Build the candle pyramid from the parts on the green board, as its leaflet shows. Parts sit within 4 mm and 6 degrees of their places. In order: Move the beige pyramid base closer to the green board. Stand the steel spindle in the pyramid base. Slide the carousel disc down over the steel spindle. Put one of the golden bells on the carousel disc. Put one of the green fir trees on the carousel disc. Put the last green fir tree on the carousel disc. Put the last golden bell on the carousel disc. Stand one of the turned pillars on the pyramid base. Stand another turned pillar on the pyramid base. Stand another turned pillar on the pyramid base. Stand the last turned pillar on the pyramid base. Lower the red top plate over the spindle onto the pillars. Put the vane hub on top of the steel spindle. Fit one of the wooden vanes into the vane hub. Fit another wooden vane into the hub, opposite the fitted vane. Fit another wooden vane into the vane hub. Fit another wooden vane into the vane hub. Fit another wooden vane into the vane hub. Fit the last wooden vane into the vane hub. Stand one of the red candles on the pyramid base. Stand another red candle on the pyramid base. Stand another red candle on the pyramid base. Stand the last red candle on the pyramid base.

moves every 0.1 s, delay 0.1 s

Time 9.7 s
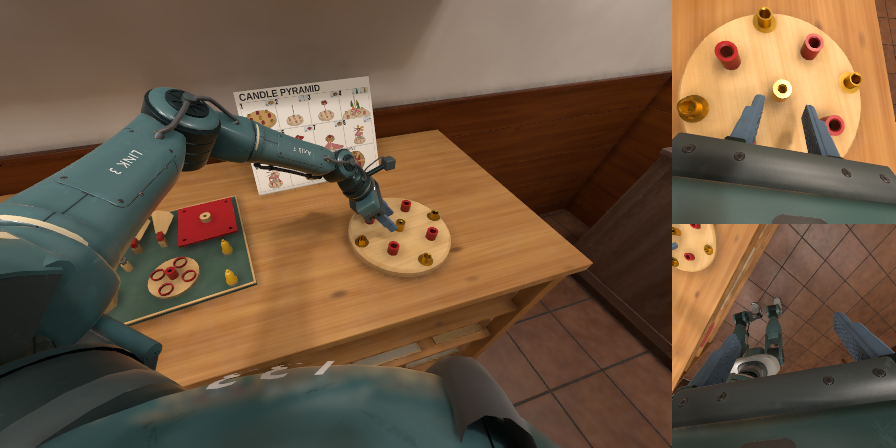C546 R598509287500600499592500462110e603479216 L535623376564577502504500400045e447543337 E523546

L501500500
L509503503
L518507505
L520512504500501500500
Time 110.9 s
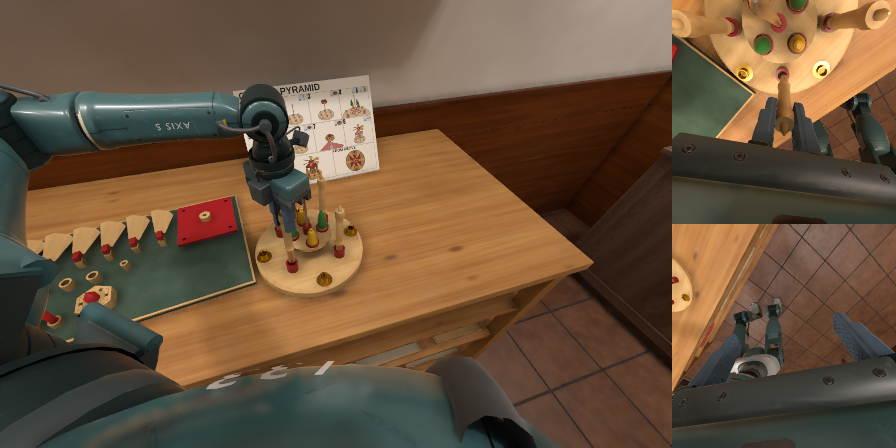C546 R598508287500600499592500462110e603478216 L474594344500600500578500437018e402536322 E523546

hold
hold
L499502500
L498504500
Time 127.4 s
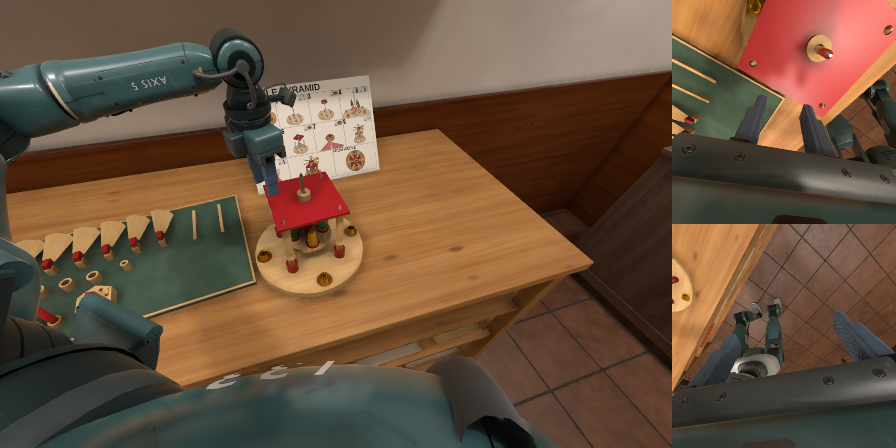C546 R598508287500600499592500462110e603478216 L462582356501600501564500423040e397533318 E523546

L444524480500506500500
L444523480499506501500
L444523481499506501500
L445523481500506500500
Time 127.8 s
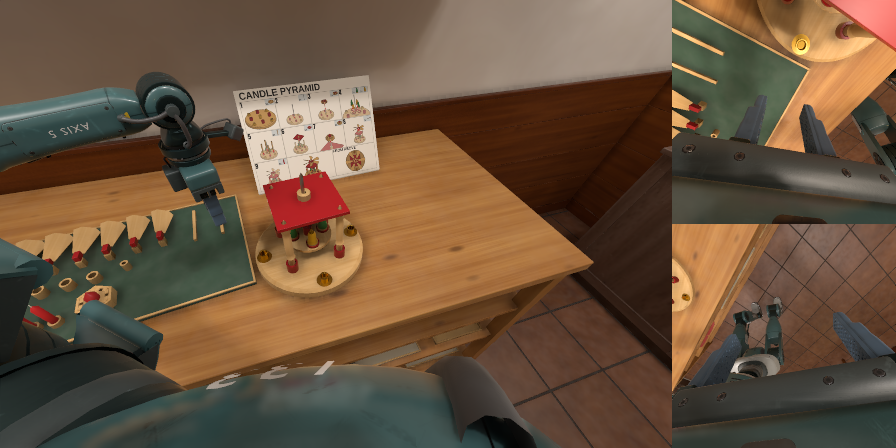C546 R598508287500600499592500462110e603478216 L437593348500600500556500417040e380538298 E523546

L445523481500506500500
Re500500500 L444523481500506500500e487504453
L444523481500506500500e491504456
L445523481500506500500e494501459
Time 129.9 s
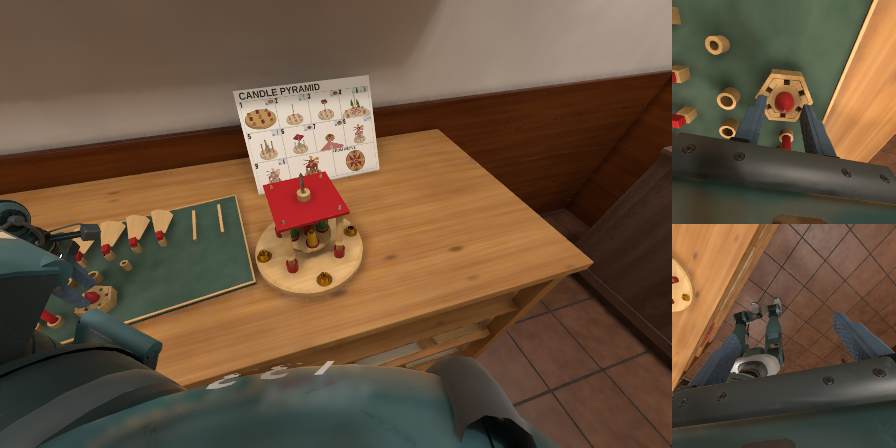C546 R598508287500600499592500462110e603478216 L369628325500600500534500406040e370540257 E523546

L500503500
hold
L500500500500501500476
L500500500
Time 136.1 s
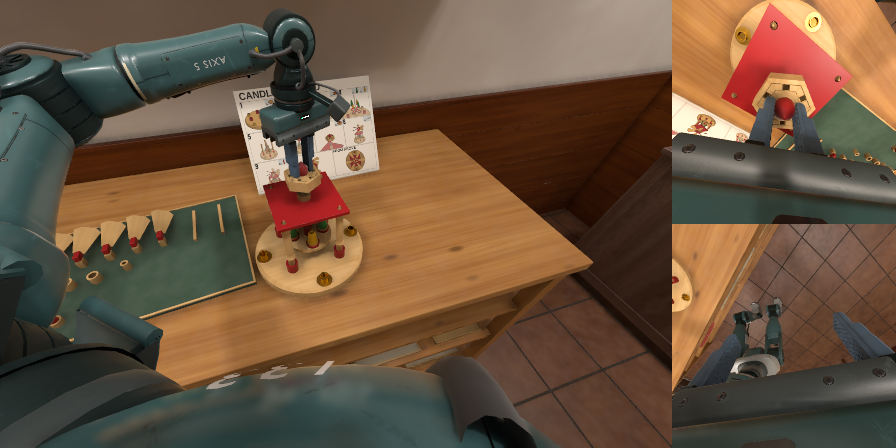C546 R598508287500600499592500462110e603478216 L482577363500600500428500431022e415531330 E523546

hold
L500500500
hold
L500498500
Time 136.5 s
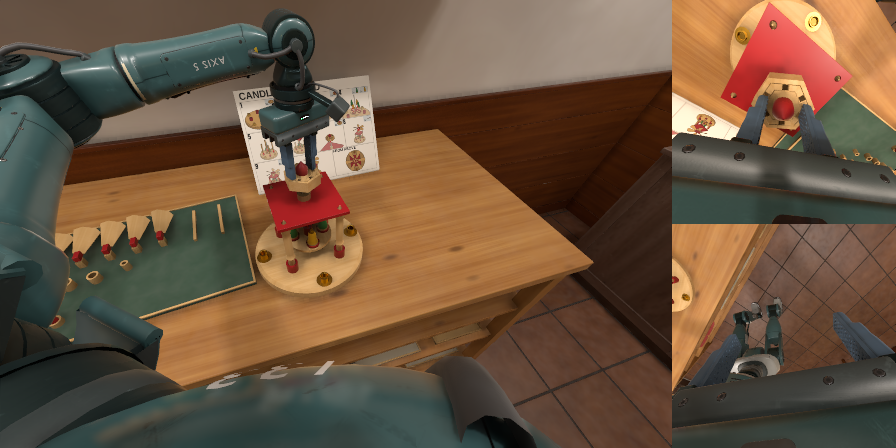C546 R598508287500600499592500462110e603478216 L482577363500600500428500431038e415531329 E523546

L500487500
L497477501
L481480502500502500500
L462489503500504500500
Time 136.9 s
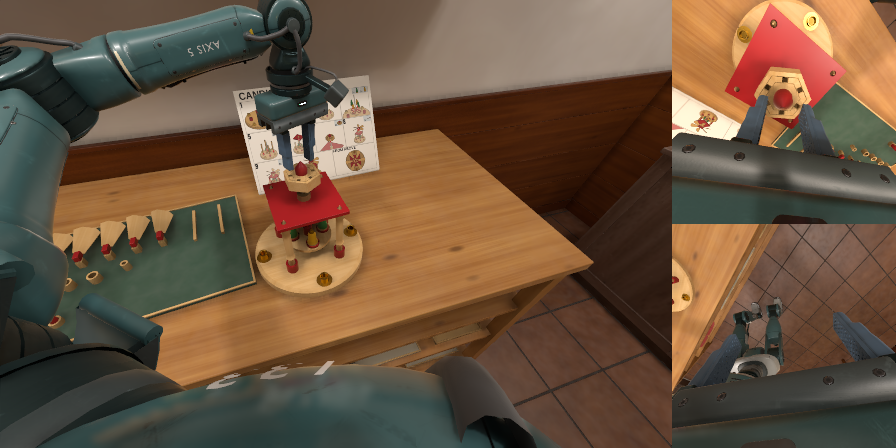C546 R598508287500600499592500462110e603478216 L480570363500600500428500431038e415530329 E523546

L446498503499505499500
L438505504499506499488
L436511504499506499500e462505471
L436514504499506500500
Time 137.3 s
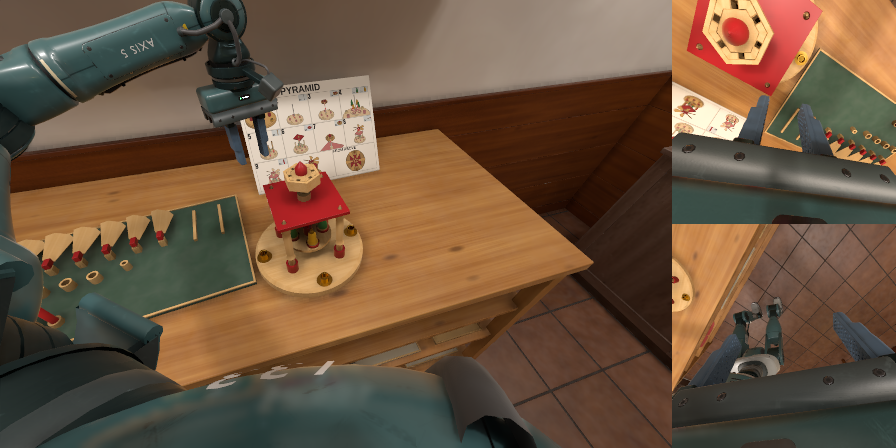C546 R598508287500600499592500462110e603478216 L456570365501600499422500437031e401531321 E523546

L438520504499506500500
L441527503499506500500
L445533503499507499500
L447539503499507499500
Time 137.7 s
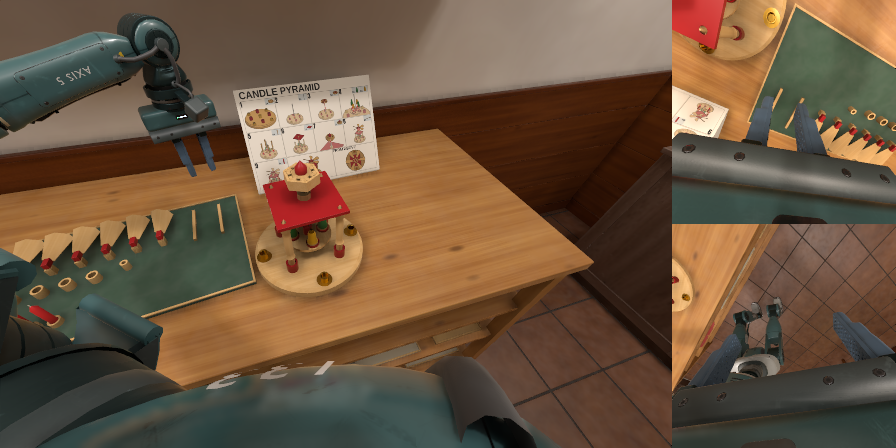C546 R598508287500600499593500462110e603478216 L429580367502600497417500445026e387535308 E523546

L450543503499506500500
L453545503499506500500
L455546503500506500500
L455546502500506500500
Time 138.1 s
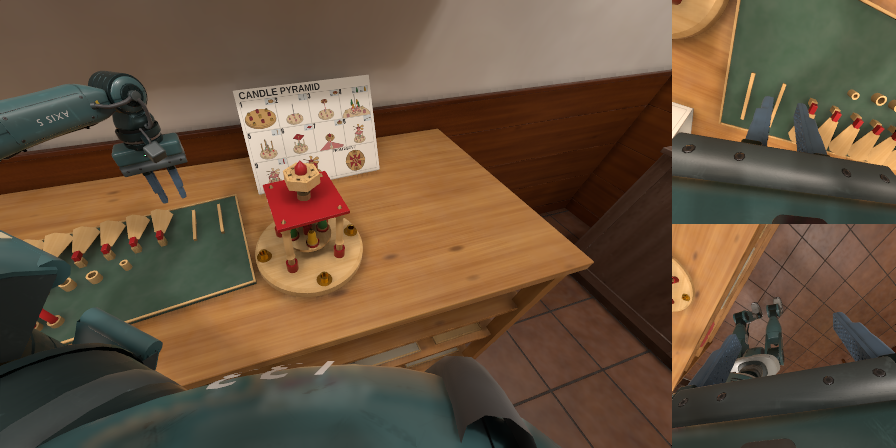C546 R598508287500600499592500462110e603478216 L407600368502600495412500453026e381538300 E523546

L456545502499506500500
L460541502499505499500
L470531502500504500500
L480520502
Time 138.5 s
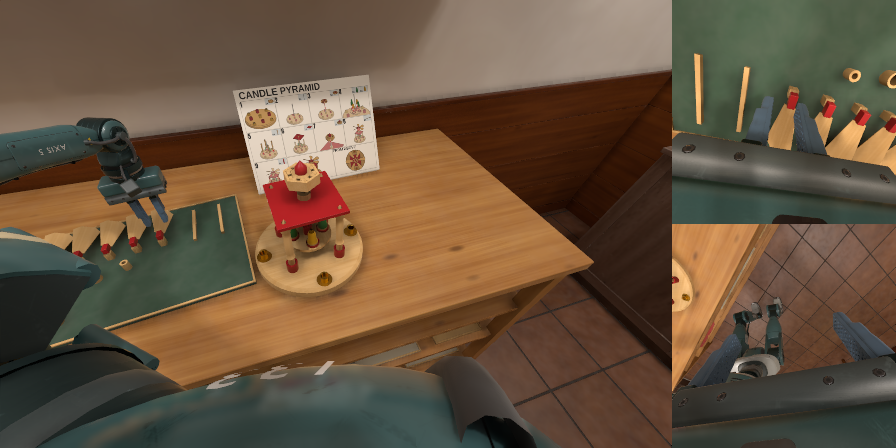C546 R598508287500600499592500462110e603478216 L388619369503600494408500460026e382541300 E523546

L491509501501501500500
L498503500500501500500
hold
hold
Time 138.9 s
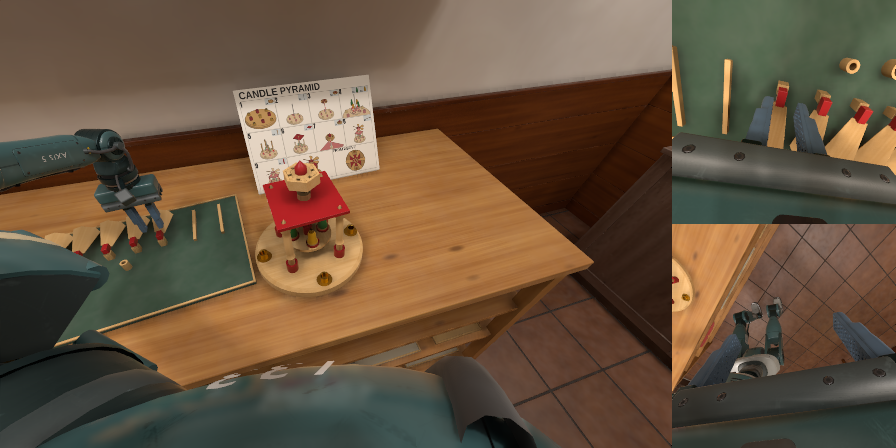C546 R598508287500600499592500462110e603478216 L384623369502600494407500462026e383542302 E523546

L502507500
L503515499
L502518499
L501515499
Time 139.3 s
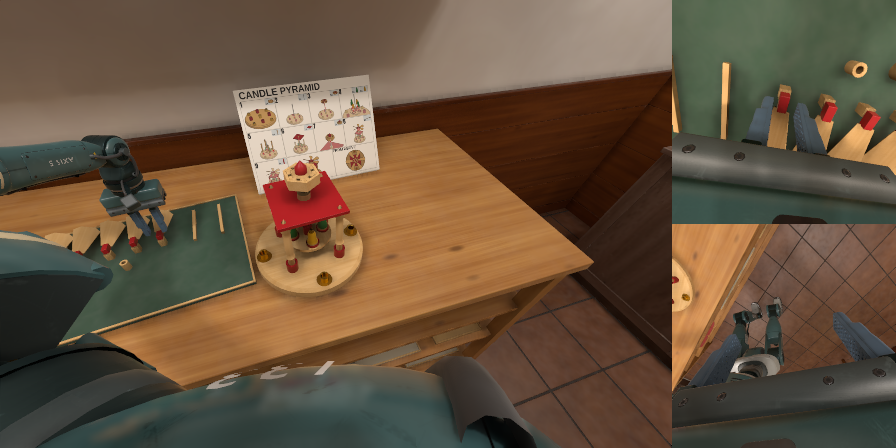C546 R598508287500600499592500462110e603478216 L385627369502600494407500462026e383543302 E523546

L501509499
L500503500501500499500
hold
L500499500500500500500
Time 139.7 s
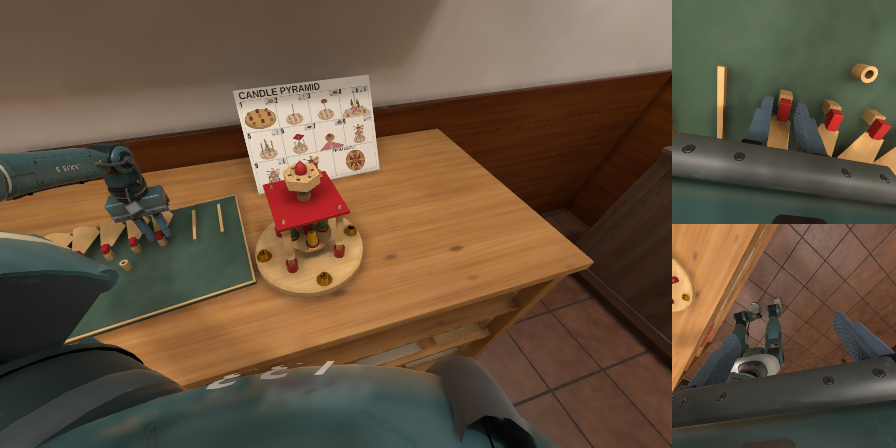C546 R598508287500600499592500462110e603478216 L385630369503600495407501462026e384544303 E523546

hold
L500500500500500500482
hold
hold
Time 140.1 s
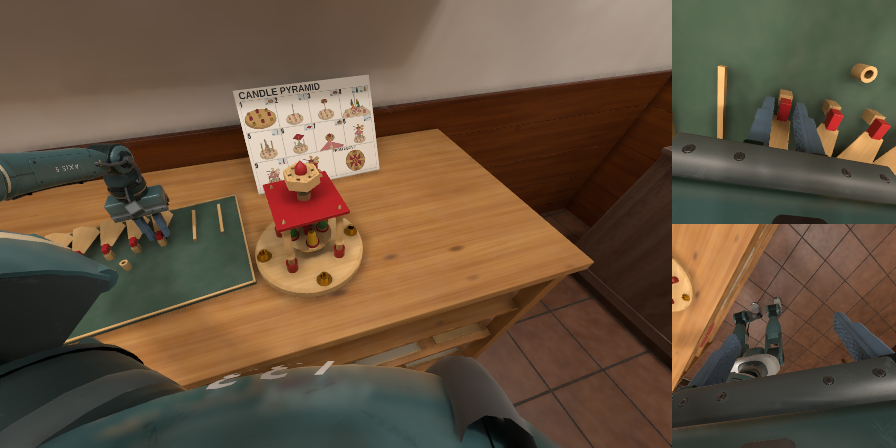C546 R598508287500600499592500462110e603478216 L385630369503600494407501462019e384544303 E523546

L500500500
hold
L500500500500500500495
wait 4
L500490501
L501478501
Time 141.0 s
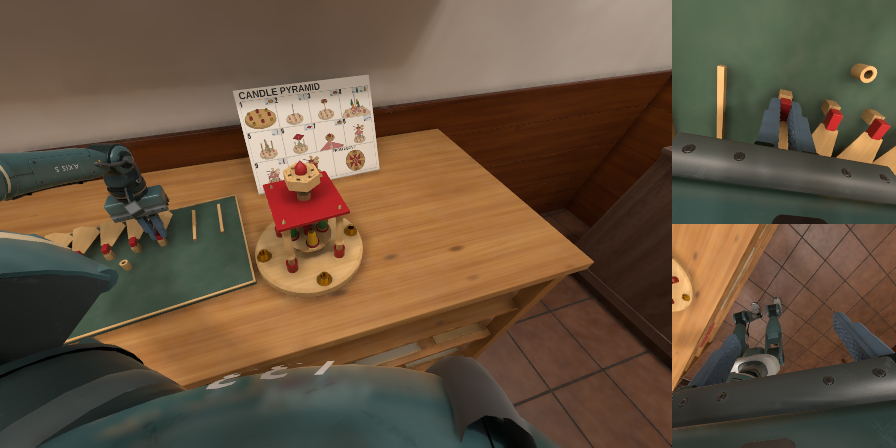C546 R598508287500600499592500462110e603478216 L385630369503600494407501462011e384544303 E523546

L509470500500495500500
L520465499500488501500
L532459498500481501500
L540456497501477501500
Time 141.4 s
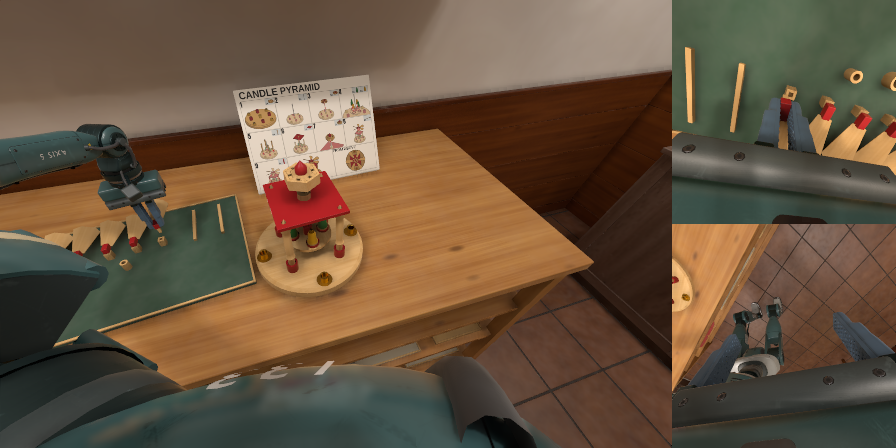C546 R598508287500600499592500462110e603478216 L390618369503600495411500454011e381541300 E523546

L543454496501475501500
L543454496500474500500
L544455496500474500500
L546456496500474501500e507493512
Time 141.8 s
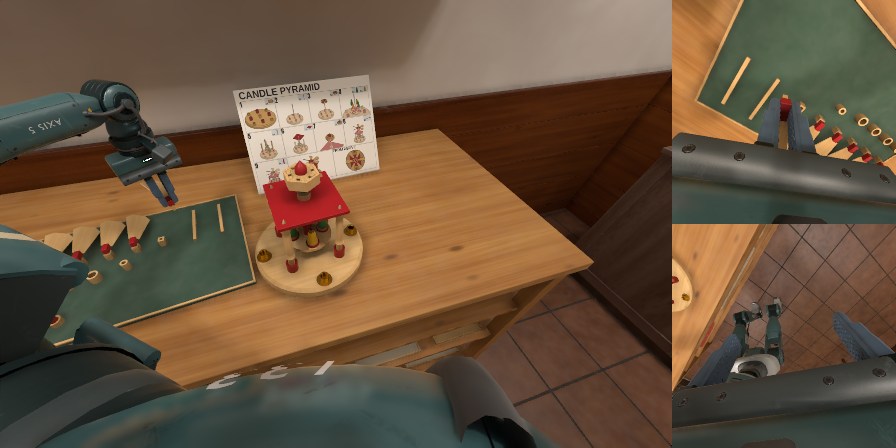C546 R598508287500600499592500462110e603478217 L408597367503600498434500425011e380539298 E523546

Re501498499 L548461496500473501500e511490516
L553464495500472501500
L555470495500472501500
L557477495500473501500
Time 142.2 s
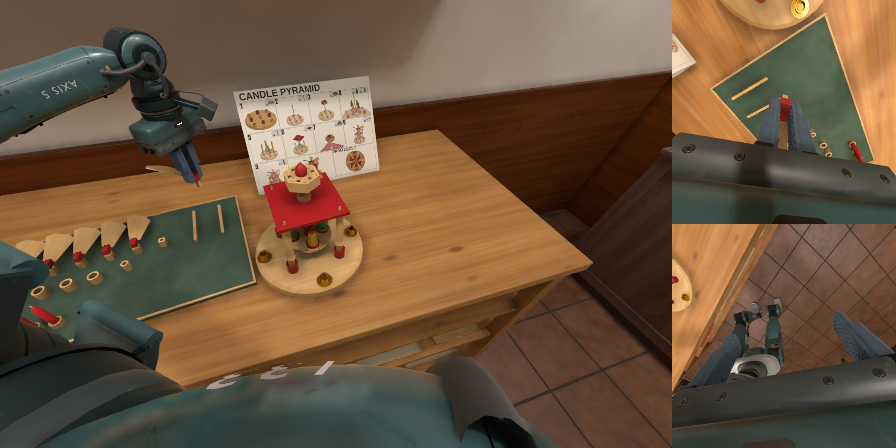C546 R598509287500600499592500462110e603478216 L430580365502600499469500405011e385536305 E523546

L560483494500473501500
L561488494500473501500e531489529
L558492494501475501500e532488526
L554494495501477500500
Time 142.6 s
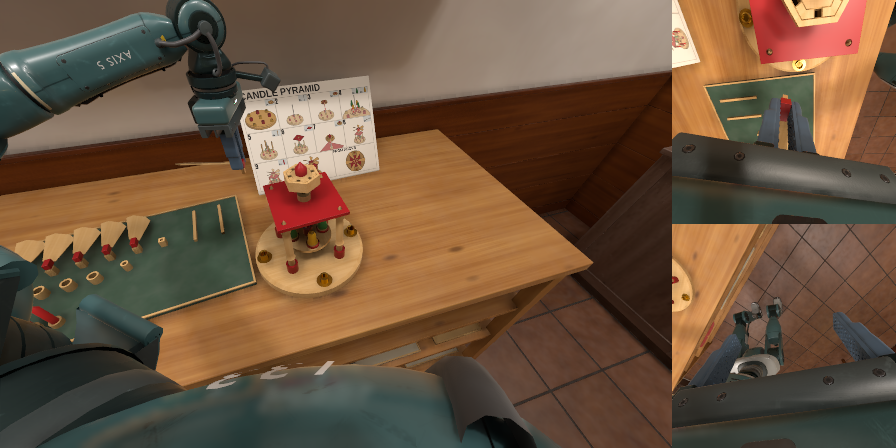C546 R598509287500600499592500462110e603478216 L456572363501600500509500400011e397532318 E523546

L541496496500482500500
L527498497500488500500
L513500499
L503500500
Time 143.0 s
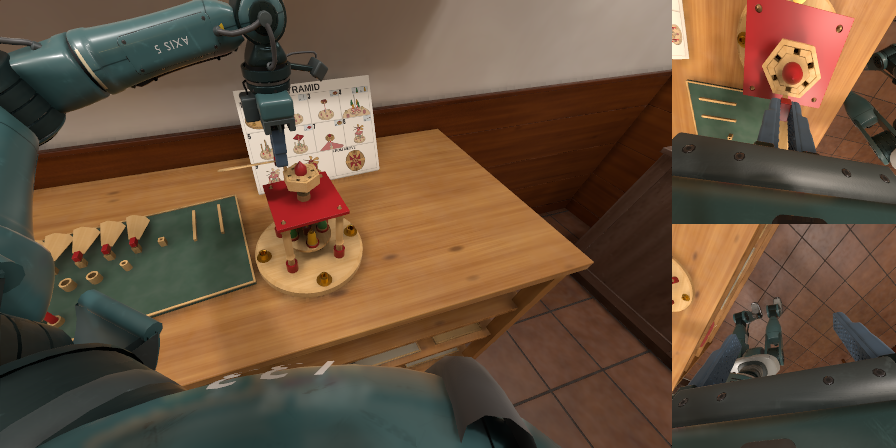C546 R598508287500600499592500462110e603478216 L474569361500600501535501406011e409529326 E523546

hold
hold
hold
L499502500501499498500
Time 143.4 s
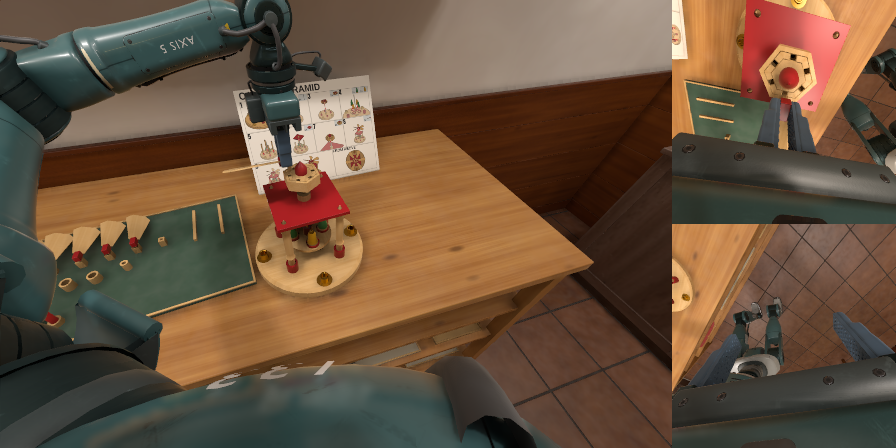C546 R598508287500600499592500462110e603478216 L475569361500600501536501407011e409529326 E523546

L498504500502499495500
L498504499502500494500
L499504500
L500505500501500499500
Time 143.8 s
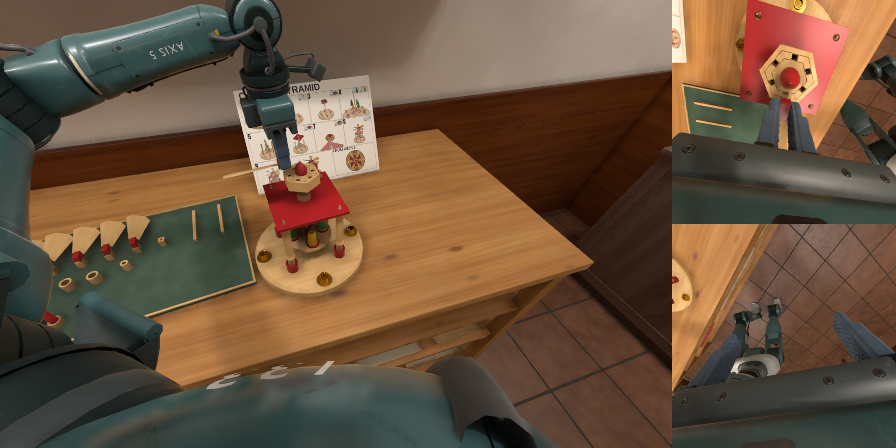C546 R598508287500600499592500462110e603478216 L475571360506600503537501407011e406530324 E523546

L500506500
L500506500
L500506500
L500506499
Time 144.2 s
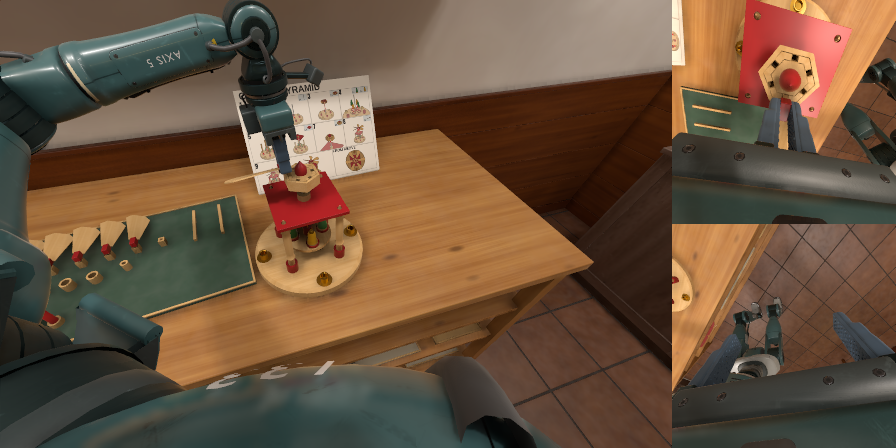C546 R598508287500600499592500462110e603478216 L475573360507600504537501407011e405531324 E523546

L500505499
L500505500
L500506500
hold
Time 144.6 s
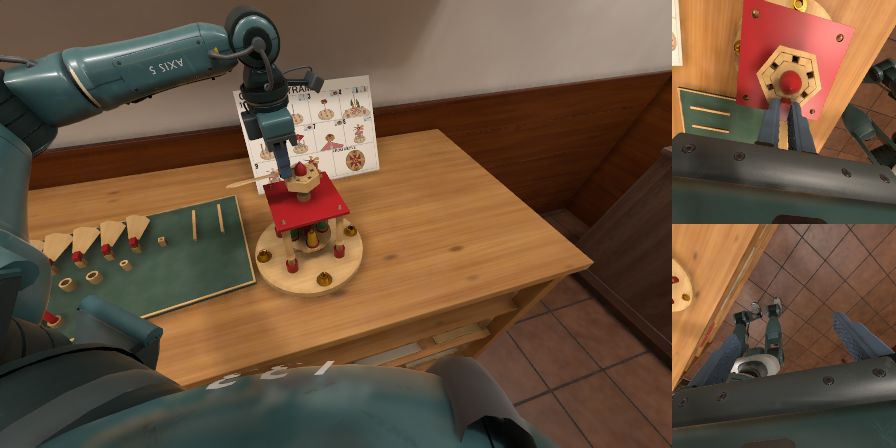C546 R598508287500600499592500462110e603478216 L475575360507600504537501407011e405532324 E523546

L500502500
hold
hold
L500501500500500500510
L500501500500500500505
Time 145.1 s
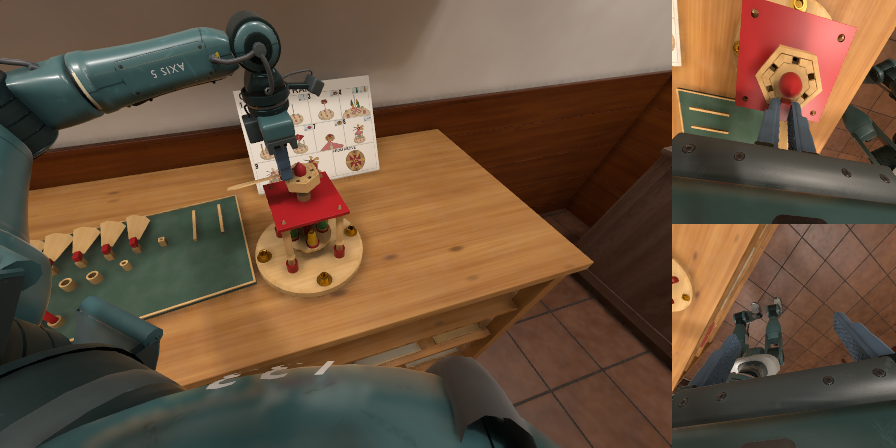C546 R598508287500600499592500462110e603478216 L475576360507600504537501407011e405532324 E523546

hold
hold
L500497500
L499489499
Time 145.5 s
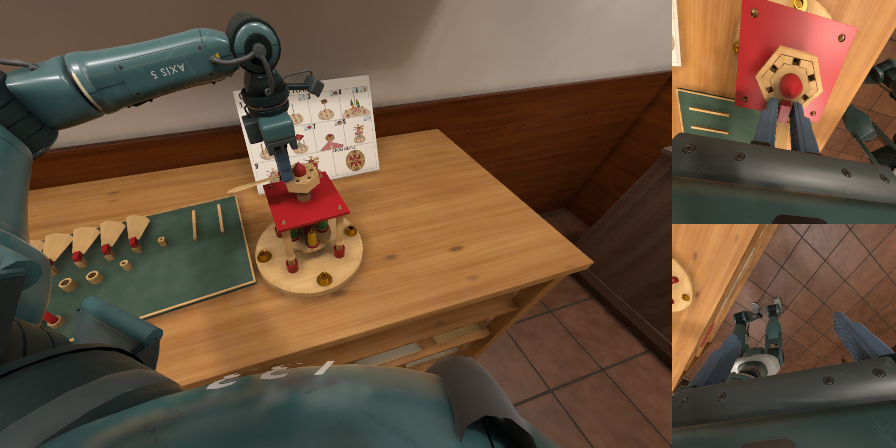C546 R598508287500600499592500462110e603478216 L475577360507600504537501407016e405532324 E523546

L495483500500499500500
L481487506499493500500
L465495512499486501500
L452505516499481501500
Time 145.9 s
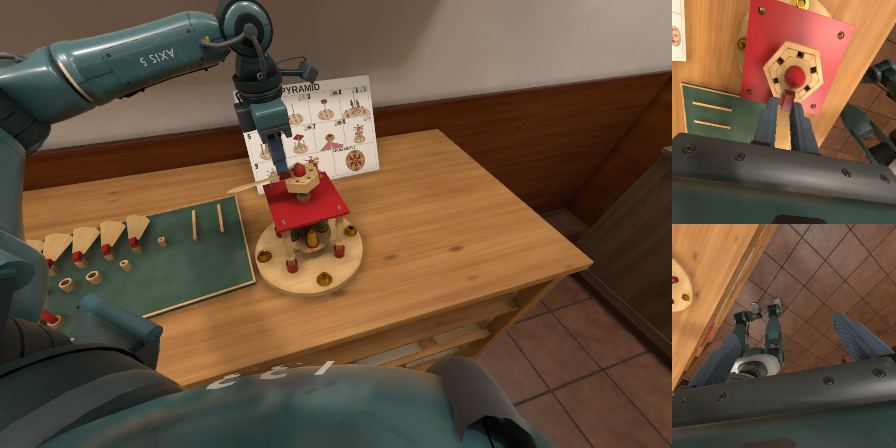C546 R598508287500600499592500462110e602478216 L471571361506600504541501409016e403531322 E523546

L445512519499479501510
L443515519498478502500
L443516518498477502500e483502483
L443518516498477502500
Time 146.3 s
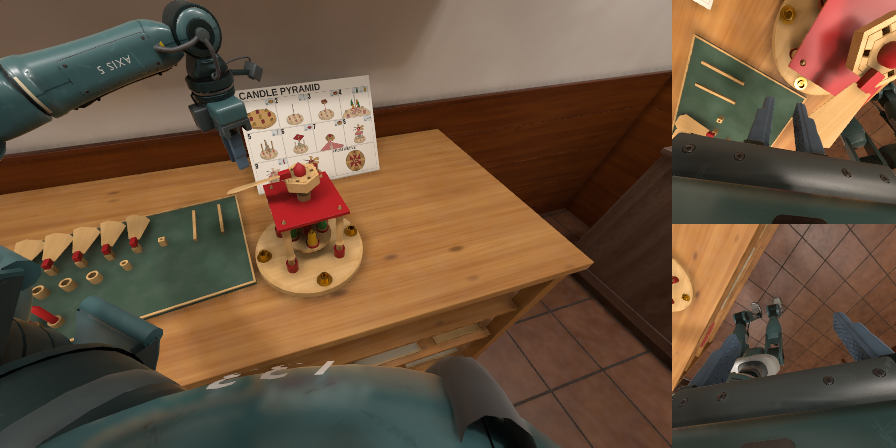C546 R598508287500600499592500462110e603478216 L448575369504600503567500426026e393534315 E523546

L445519513499477502500
L444524509499476502500
L445527505498476501500
L447530499498476501500
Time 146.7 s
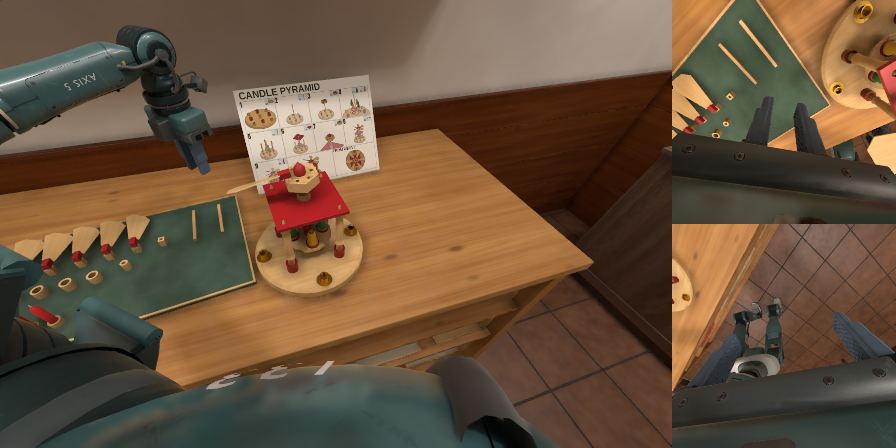C546 R598508287500600499592500462110e603478216 L423584375501600501589500454026e387536308 E523546

L449532495498477501500
L451535490499477501500
L454536487499477501500
L454538486498477500500
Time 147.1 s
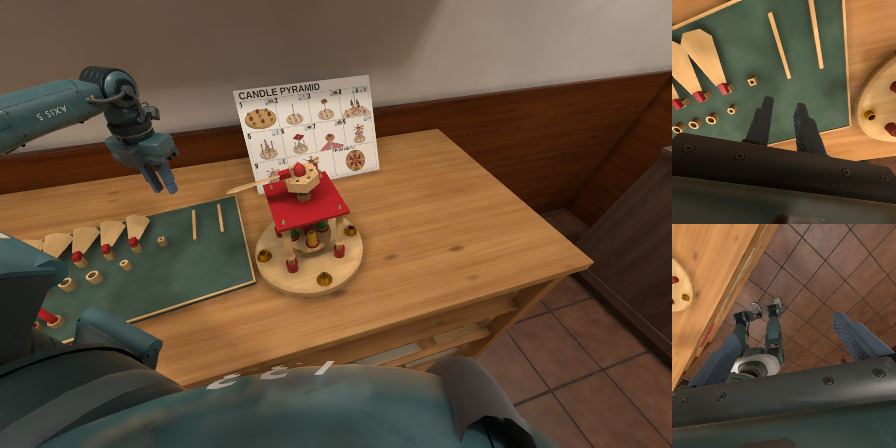C546 R598508287500600499592500462110e603478216 L400599373500600498599499489026e382539301 E523546

L456537486498478500500
L458535486498479500500
L462531487499481500500
L472523491499486500500
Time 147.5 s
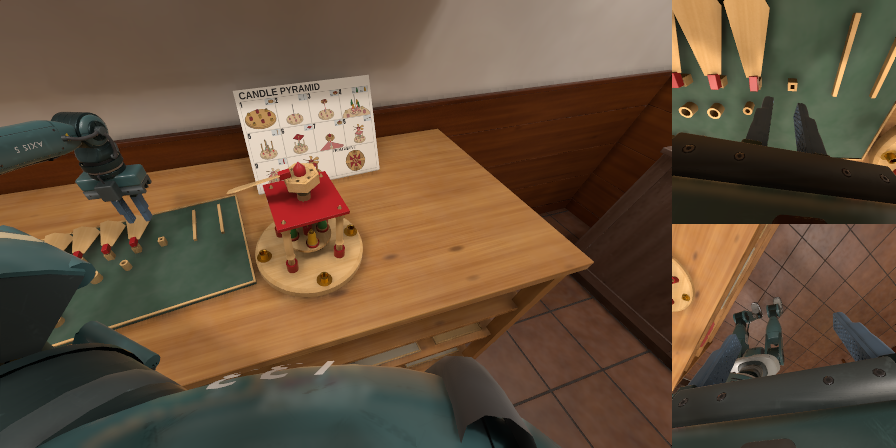C546 R598508287500600499592500462110e603478216 L380615366502600495597499523026e380540297 E523546

L482515494499491501500
L492506498
hold
L501500500
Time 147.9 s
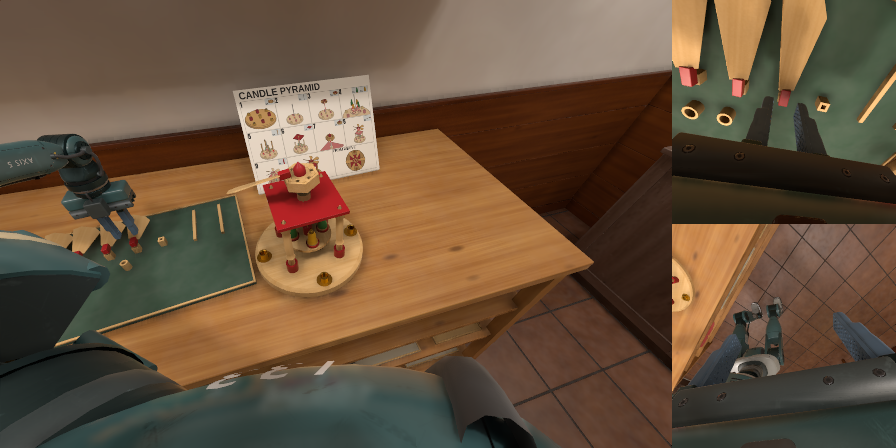C546 R598508287500600499592500462110e603478216 L371622364502600494593500538026e380541297 E523546

hold
hold
L500501500
L500508499
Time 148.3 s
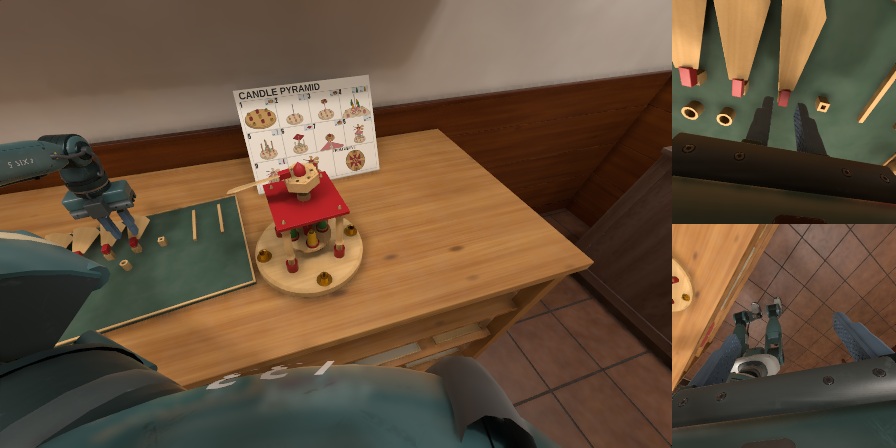C546 R598508287500600499592500462110e603478216 L371623364502600494593500537026e380541297 E523546

L501515498
L501517499500500499500
L501515499
L500509499
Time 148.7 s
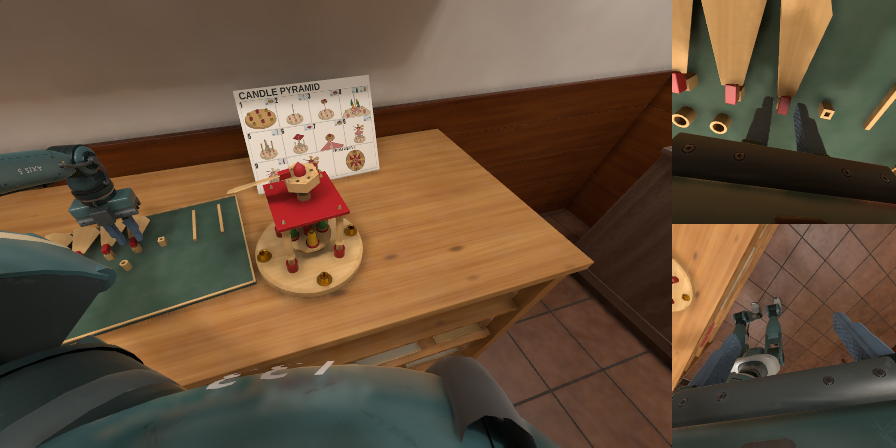C546 R598508287500600499592500462110e603478216 L372629363503600494593500537026e381542298 E523546

hold
hold
L500500500500500500482
hold
hold
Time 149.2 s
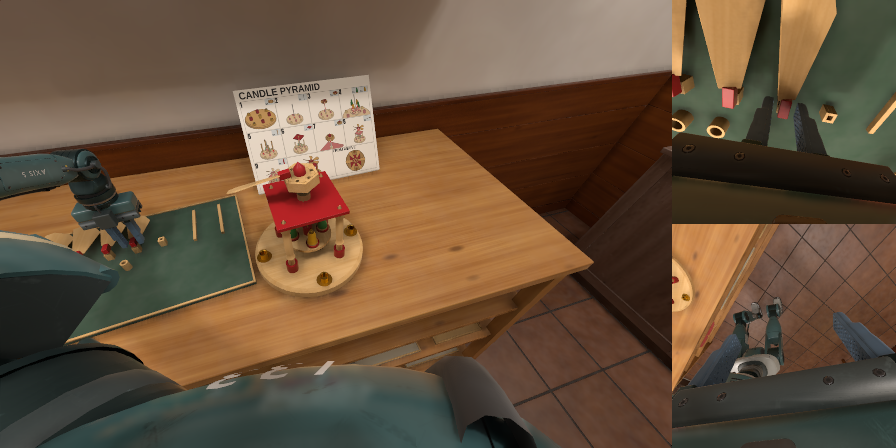C546 R598508287500600499592500462110e603478216 L372630363503600494593500537022e381543299 E523546

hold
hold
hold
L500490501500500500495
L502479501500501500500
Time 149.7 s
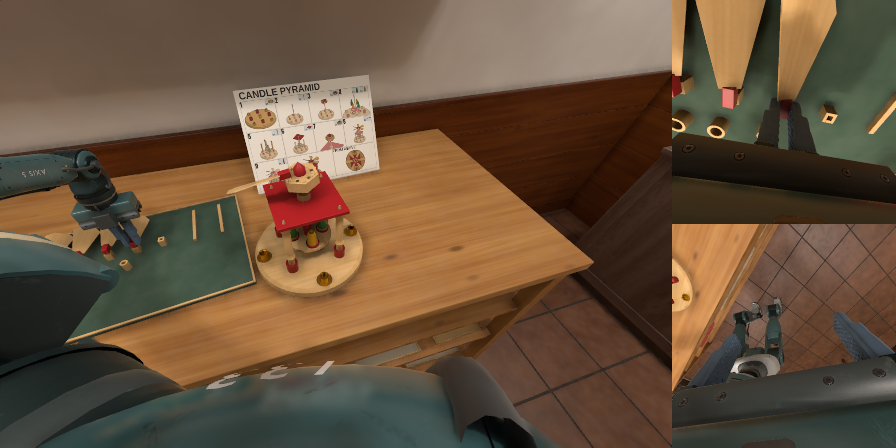C546 R598508287500600499592500462110e603478216 L372630363503600494593500537011e381543299 E523546

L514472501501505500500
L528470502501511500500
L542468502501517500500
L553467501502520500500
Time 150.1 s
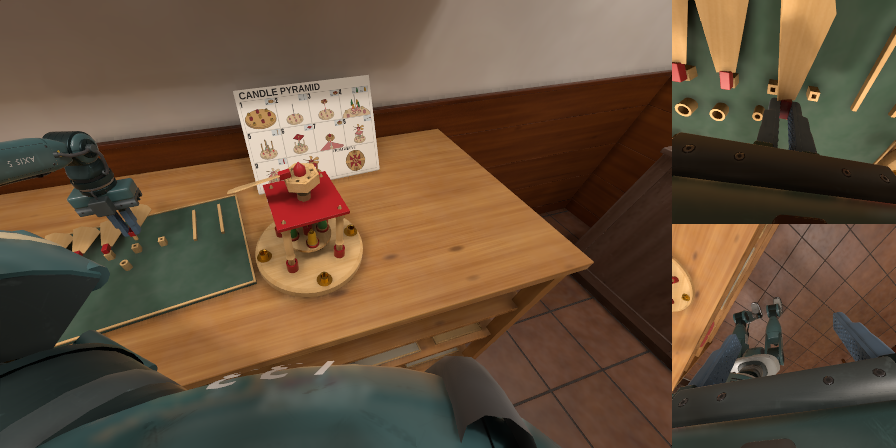C546 R598508287500600499592500462110e603478216 L378619364502600495596499529012e379540295 E523546

L557467501502521500500
L557467501501522500500
L558467501501522500500
L557468501502522500500
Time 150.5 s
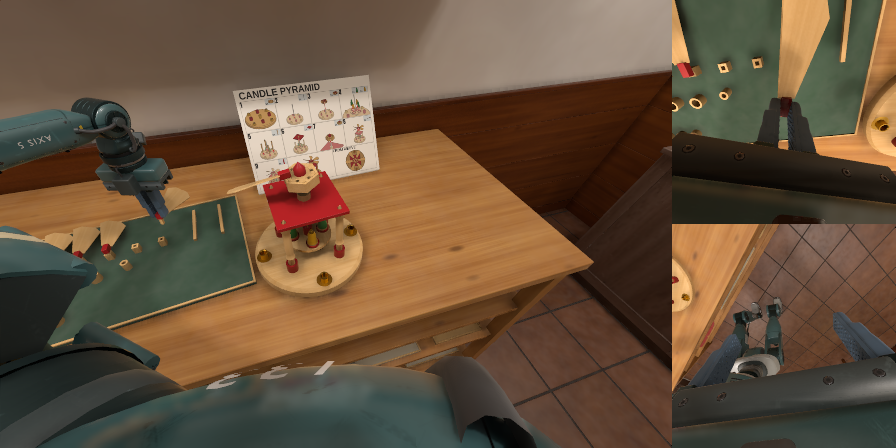C546 R598508287500600499592500462110e603478217 L402604364500600498600500497011e378539295 E523546

L557467501502522499500e512495520
Re502498499 L557467501501521499500e515492524
L558467502501521499500e520492526
L557468502501522499500e523492529
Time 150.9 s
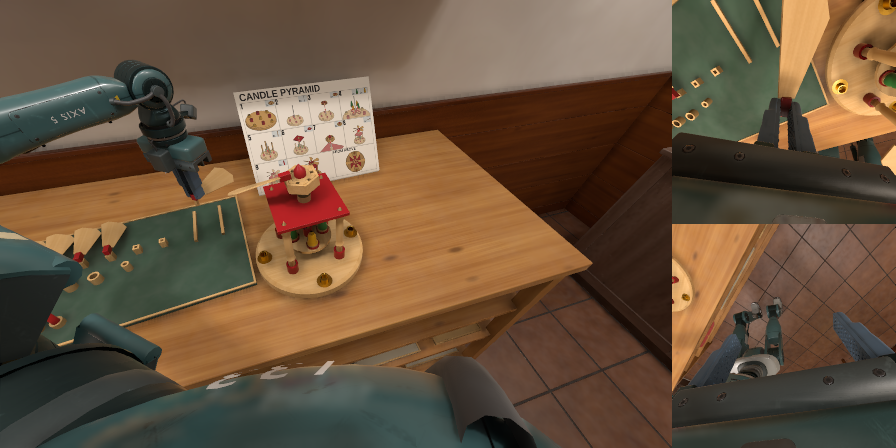C546 R598509287500600499592500462110e603479216 L427590364500600501594500465011e383538303 E523546

L557468501501522499500
L558467501501522498500
L557467501501521498500
L557467501502521498500
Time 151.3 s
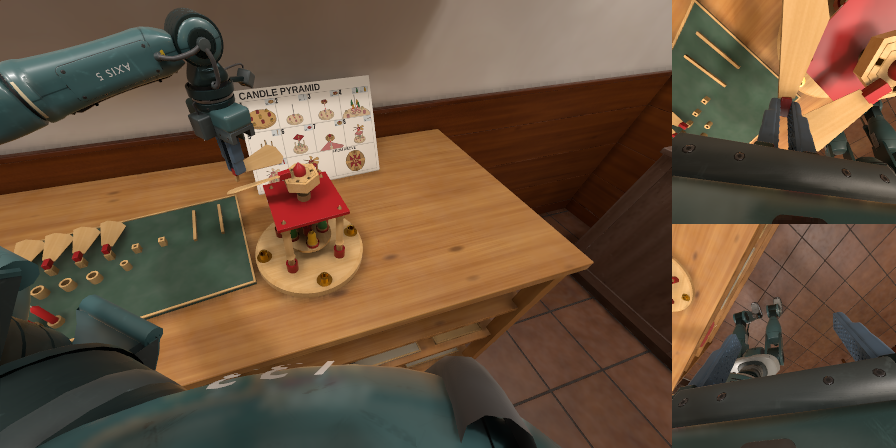C546 R598508287500600499592500462110e603478216 L453575365502600502576500435011e395533316 E523546

L557467501502522498500
L556471501501522498500
L547490501501519499500e534490516
L533511500501515499500
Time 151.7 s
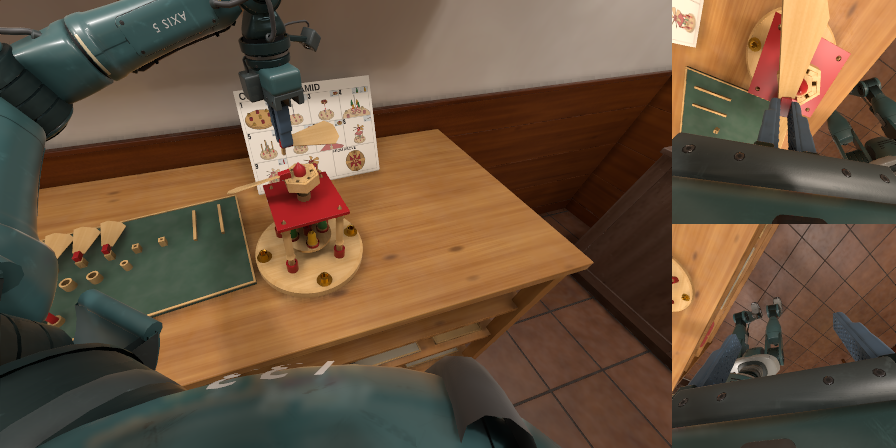C546 R598508287500600499592500462110e603478216 L479560365505600503551500414011e413527328 E523546

L518521500501509499500
L505522500501504499500
L499514500
hold
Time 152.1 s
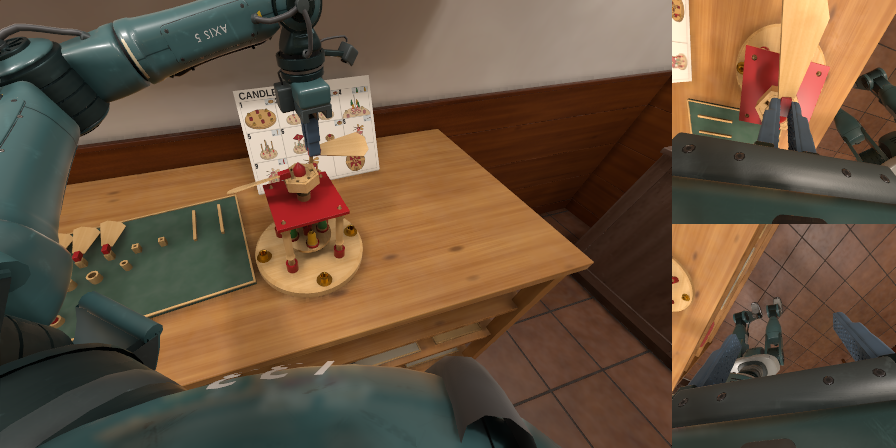C546 R598508287500600499592500462110e603478216 L488567365506600504537501407011e418528330 E523546

hold
hold
L500501500499500503500
L500503499497499507500
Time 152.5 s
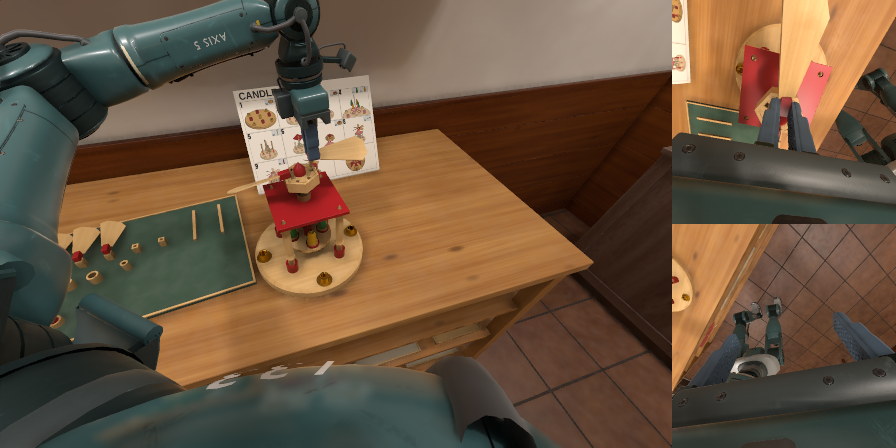C546 R598508287500600499592500462110e603478216 L488568365506600504537501407011e418529330 E523546

L500505499496499509500
L500506499497499507500
L500505500
L499506500499499501500
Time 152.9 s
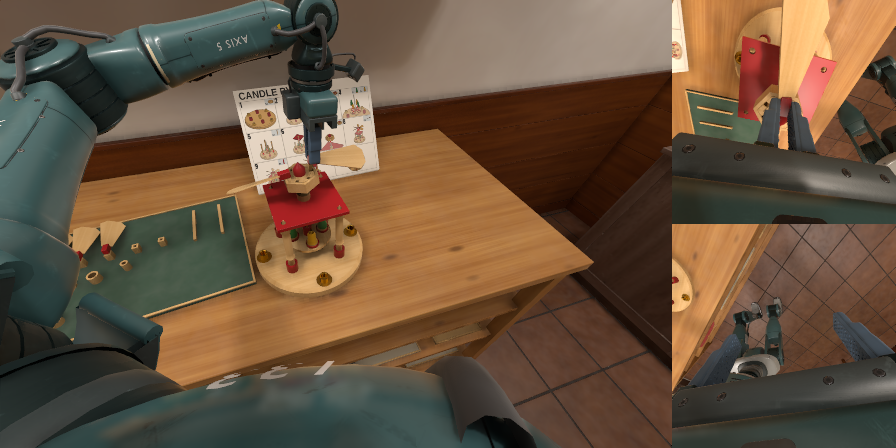C546 R598508287500600499592500462110e603478216 L488571365495600499538501407011e423528332 E523546

L500506500
L501506500
L499500500
hold
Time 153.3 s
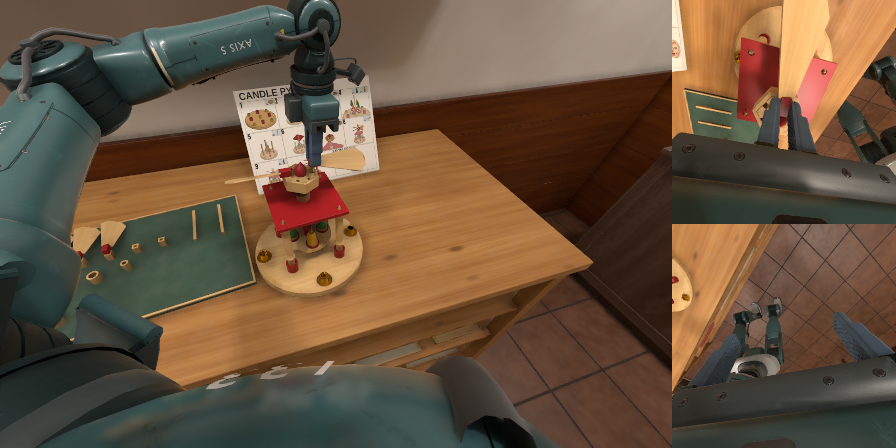C546 R598508287500600500592500462110e603478217 L488572365495600499538501408011e424529333 E523546

hold
hold
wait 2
L500501500
L500503500
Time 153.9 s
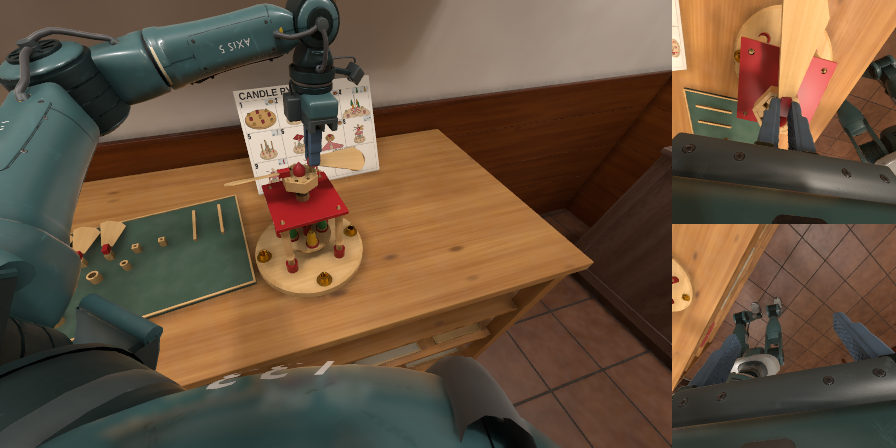C546 R598508287500600499592500462110e603478216 L487571365495600498538500408011e424529332 E523546

L500505500
L500507500
L500500500
hold
